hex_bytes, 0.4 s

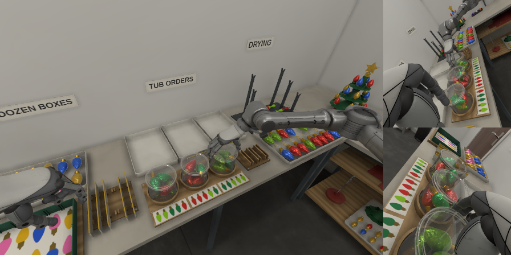R 162 583 551, -1 100 3, -98 0 -20, 104, tips 9 -12 131, 26 121 130, 7 118 132, -11 116 130. L -259 374 185, 11 99 13, -65 17 -74, 28, tips 14 -21 134, 17 -81 136, 7 -47 80, -11 -44 71. Base. Camera 685, 1 62 78, 100 -2 0

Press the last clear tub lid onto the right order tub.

8017B38307F773880D06F80080080080180E7F4800800800800800800800800800800800800BC1800800800800800800800800800800800800800800800
